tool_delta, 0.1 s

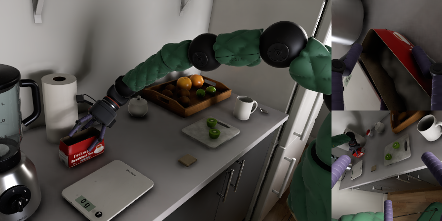R 652 269 992, -89 37 26, 38 29 88, 102. L -228 527 764, -53 62 -58, -43 39 81, 77. Camera 594, 5 45 89, 99 -11 0

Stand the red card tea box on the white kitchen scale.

R500500500500500500500 L508496493500500500498
